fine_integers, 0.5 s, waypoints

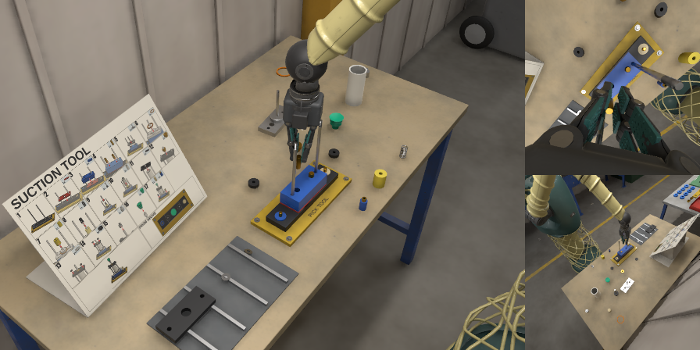R 747 -16 185, -1 4 -100, -99 -12 0, 13. Base. Camera 501 951 1058, 24 -68 -69, -94 -34 1
74685,-1556,18500,-23363,20628,462,1296,0,0,0

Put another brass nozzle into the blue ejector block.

74661,-1693,12148,-23358,20587,396,912,7,0,3
